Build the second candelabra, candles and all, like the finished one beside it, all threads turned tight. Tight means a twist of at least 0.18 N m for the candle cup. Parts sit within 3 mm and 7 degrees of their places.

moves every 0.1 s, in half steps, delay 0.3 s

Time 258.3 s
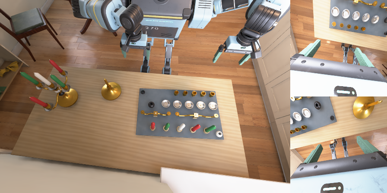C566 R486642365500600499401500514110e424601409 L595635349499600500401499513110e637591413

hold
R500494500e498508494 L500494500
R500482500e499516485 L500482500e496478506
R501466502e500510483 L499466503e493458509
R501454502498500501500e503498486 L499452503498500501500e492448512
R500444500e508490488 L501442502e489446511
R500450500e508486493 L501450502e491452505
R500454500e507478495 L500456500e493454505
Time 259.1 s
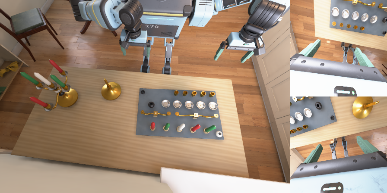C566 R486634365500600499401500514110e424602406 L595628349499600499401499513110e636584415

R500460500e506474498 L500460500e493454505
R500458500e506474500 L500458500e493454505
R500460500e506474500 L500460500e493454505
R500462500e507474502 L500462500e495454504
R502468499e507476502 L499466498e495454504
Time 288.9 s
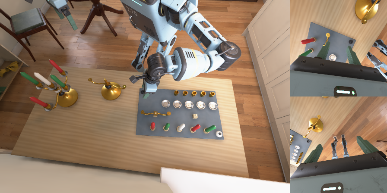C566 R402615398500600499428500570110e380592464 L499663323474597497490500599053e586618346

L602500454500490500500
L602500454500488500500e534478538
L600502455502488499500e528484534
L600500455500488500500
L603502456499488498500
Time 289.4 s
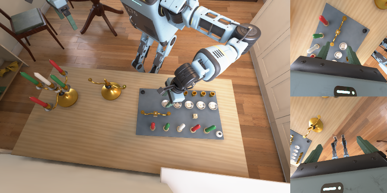C566 R402615398500600499428500570110e380592464 L527663310474597495479500598053e601608359

L602500454499488498500
L600500455502488499500
L600502455502488499500
L600502455500488500500
L602504454500488500500
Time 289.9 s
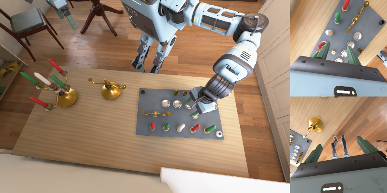C566 R402615398500600499428500570110e380592464 L554663297475597492468500595053e608604367

L600512455500486500500
L595524457499486498500
L587544460499486498500
L574568465500484500500
L554588473500484500500
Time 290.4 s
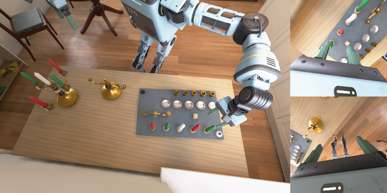C566 R402615398500600499428500570110e380592464 L582664285476597489457499590053e607604366

L536602482500484500500
L517604489500486500500
L505596496499490498500
L500572500499492498500
L500546500
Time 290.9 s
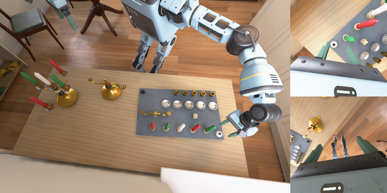C566 R402615398500600499428500570110e380592464 L601683276478597486445499583053e600612357

L500520500500498500500
hold
L500500500
hold
hold
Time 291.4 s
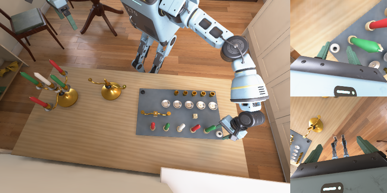C566 R402615398500600499428500570110e380592464 L602699275480597485440500580053e595618353

hold
L509510501
L517522500
L515536501
L511544500
L504534500
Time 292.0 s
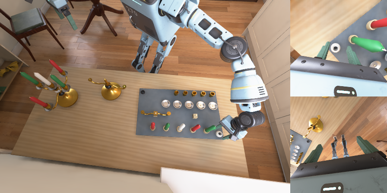C566 R402615398500600499428500570110e380592464 L603701275480597484440500580053e594620352

L500516500
L500504500
hold
hold
hold
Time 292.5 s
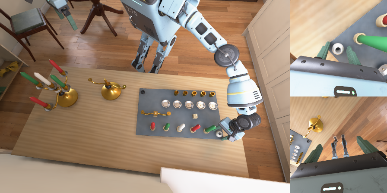C566 R402615397500600499428500570110e380592464 L605708275480597484440500580053e590626350

hold
L502500499
L503500501
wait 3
L500500500501500502476
hold
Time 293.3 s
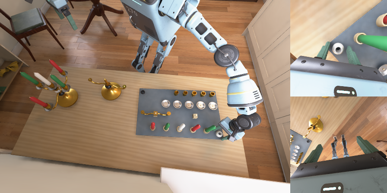C566 R402615398500600499428500570110e380592464 L605708275480597484440500580053e590626350

L500500500500500500500
hold
L500494500
L500480500
L501456497500502500500
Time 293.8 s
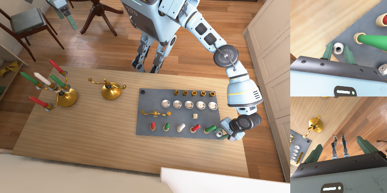C566 R402615398500600499428500570110e380592464 L605708275479597485439500580035e590626350

L499430498500506500500
L500410500500508500500
L501396502500510500500
L495392504500510500500
L485392506500512500500
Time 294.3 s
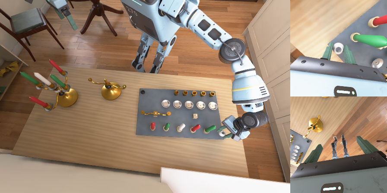C566 R402615397500600499428500570110e380592464 L605694275479597485442500582035e596618354

L468400512500514500500e528474534
L450412521500514500500
L432430530500514500500
L418450538500512500500
L406470540500512500500
